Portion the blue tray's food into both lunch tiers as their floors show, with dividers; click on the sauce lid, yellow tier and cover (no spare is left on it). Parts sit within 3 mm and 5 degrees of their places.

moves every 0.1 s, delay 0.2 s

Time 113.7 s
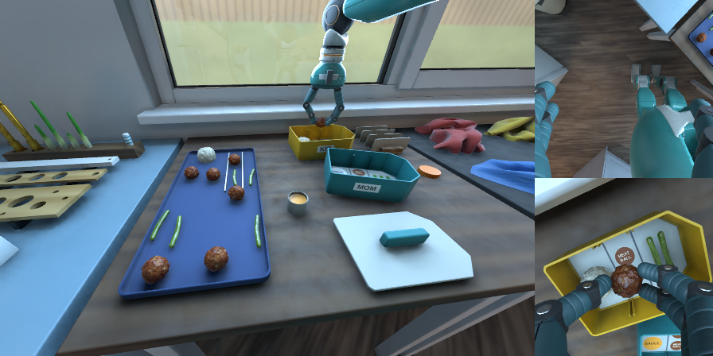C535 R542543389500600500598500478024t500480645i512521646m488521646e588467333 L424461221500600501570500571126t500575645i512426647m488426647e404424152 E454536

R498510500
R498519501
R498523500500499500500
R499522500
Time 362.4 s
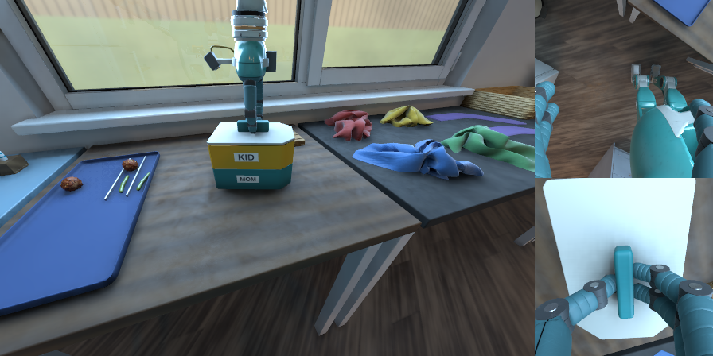C536 R493533348498600503502497600010t500487644i512514646m488514646e567471338 L425461220500600500570500572126t500575645i512426647m488426647e405424151 E454536

R500504500
R500507500
R500512500501500500500
R500516500t500523488i500479490
R500517500t500524488i500480491
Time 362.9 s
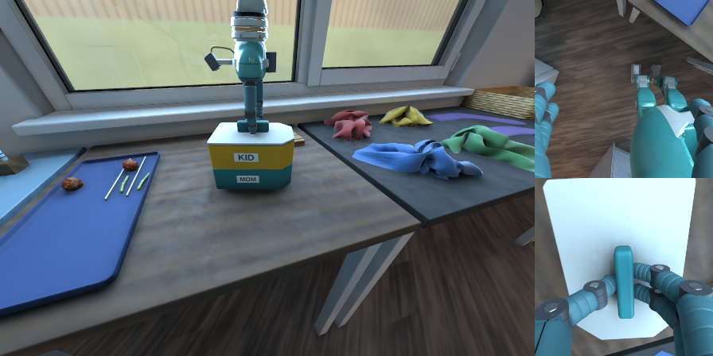C535 R493533349498600503502497600010t500487644i512514646m488514646e567471338 L425461219500600501570500572126t500575645i512426647m488426647e405424151 E454536

hold
hold
hold
R500512500
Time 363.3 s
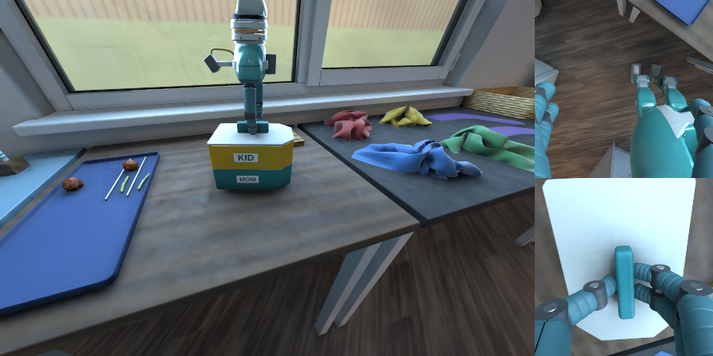C535 R492534349498600504502496600010t500487644i512514646m488514646e567472339 L425462220500600500570500572126t500575645i512426647m488426647e405424151 E454536

R500507500
R500503500
R500499500
hold
R499499500
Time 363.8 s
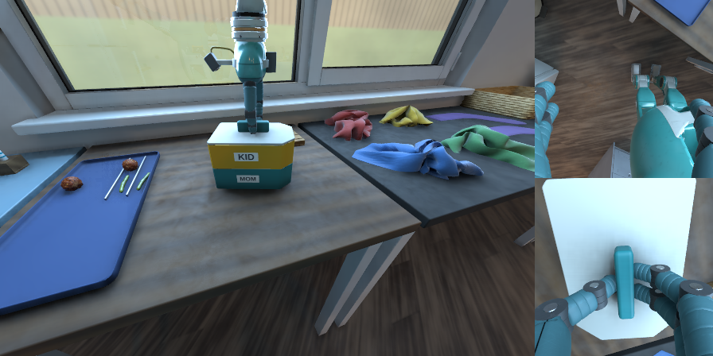C535 R493533349499600503502497600010t500487644i512514646m488514646e567471338 L425461220500600500570500572126t500575645i512426647m488426647e405424151 E454536

hold
hold
Rt500518491i500485494m500485494
Rt500506497i500495498m500495498
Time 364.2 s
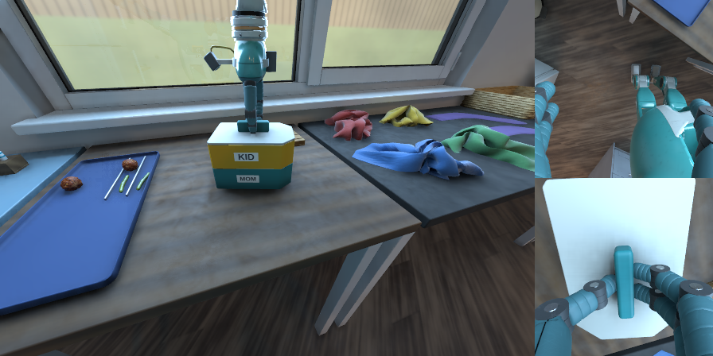C536 R492534346499600503502497600010t500487644i512514646m488514646e567472335 L424462217500600501570500572126t500575645i512426647m488426647e405425147 E454536

Rt500499500i500501500m500501500
Rt500498500i500502500m500502500
Rt500497500i500503500m500503500
Rt500497500i500504500m500504500
Rt500494500i500505500m500506500
hold
Rt500496501i500503500m500503500
